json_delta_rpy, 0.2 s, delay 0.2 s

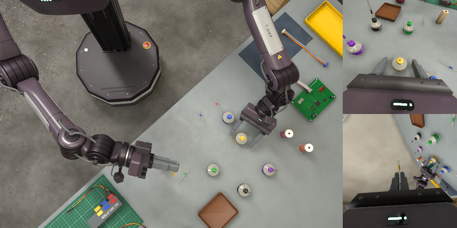R 637 288 220, 30 95 -12, -54 6 -84, 4. L 564 539 27, 59 -47 -66, -61 -79 1, 68. Camera 607 281 994, -15 1 -99, 8 100 0

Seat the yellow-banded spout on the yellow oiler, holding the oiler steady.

{"right": {"grip": 0.00}, "left": {"position": {"x": 0.2, "y": -0.2, "z": -1.4}}}
